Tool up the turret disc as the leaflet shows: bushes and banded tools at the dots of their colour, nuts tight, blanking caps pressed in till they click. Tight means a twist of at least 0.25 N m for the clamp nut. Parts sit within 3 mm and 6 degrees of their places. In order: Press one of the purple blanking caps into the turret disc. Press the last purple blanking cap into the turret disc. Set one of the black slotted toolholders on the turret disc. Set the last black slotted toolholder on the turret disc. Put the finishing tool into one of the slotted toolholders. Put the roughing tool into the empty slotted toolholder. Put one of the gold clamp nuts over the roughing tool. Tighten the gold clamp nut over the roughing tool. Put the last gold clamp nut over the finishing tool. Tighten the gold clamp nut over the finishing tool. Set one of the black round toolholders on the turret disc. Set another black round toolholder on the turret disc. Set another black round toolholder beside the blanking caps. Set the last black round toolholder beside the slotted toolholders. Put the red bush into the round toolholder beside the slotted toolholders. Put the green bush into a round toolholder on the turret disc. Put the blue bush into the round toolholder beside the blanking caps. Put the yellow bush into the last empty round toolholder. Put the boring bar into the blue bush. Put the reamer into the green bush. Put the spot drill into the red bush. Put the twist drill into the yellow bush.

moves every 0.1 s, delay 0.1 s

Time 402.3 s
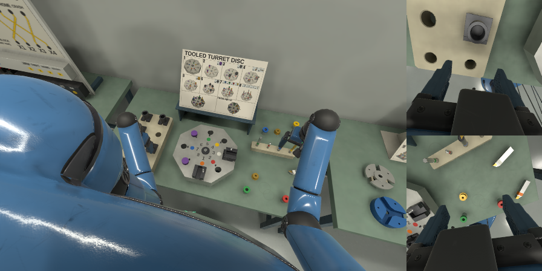C558 R592671336503599510588502452094e567642260 L426701353500600500597500476074e454654278 E528558

hold
B501500502
B505500511
B511500523
B518500535
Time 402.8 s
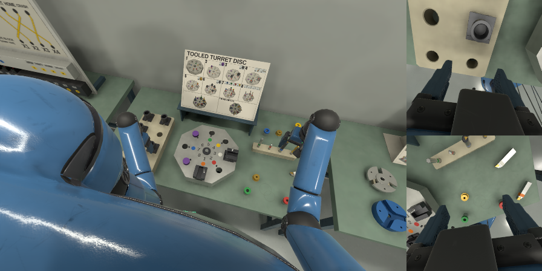C558 R592671337503599510588502452094e567642260 L426701353500600501597500476074e454654279 E528558

B523501545
B527501554
B530501561
B533502566
